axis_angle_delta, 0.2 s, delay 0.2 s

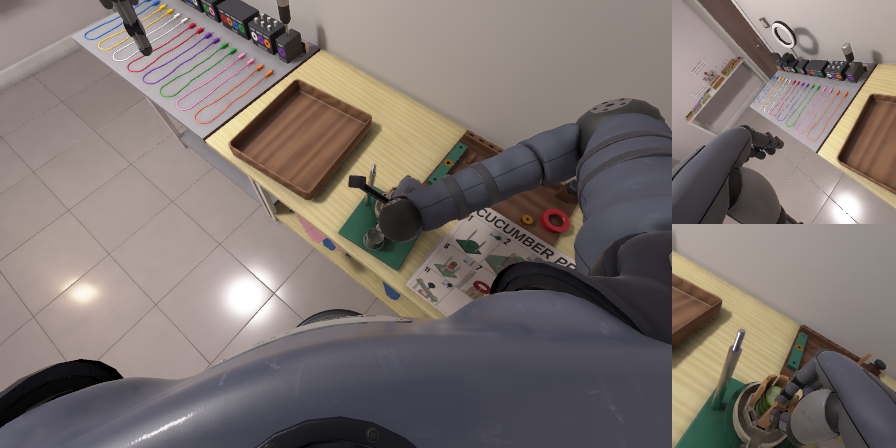R 397 -220 155, 22 4 -97, 64 -76 11, 0, tips 16 37 124, 16 55 126, 6 44 65, -10 42 58, -22 41 53. L 560 169 525, 1 0 -100, -97 -26 -1, 96, tips 15 12 123, 21 -106 124, 4 -106 125, -13 -107 122, -28 -104 102. Base. Head -12 66. Camera 108 -13 754, 40 -8 -91, -21 -98 0

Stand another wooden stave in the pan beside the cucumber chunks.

right position: 0.0 0.0 -0.5; thumb: 0.1 0.5 -0.1; index: 0.1 -0.5 -0.2; middle: 0.0 0.0 0.0; ring: -0.1 0.0 -0.1; little: 0.0 0.0 -0.1
left position: 0.0 0.0 0.0
base: 0.0 0.0 0.0
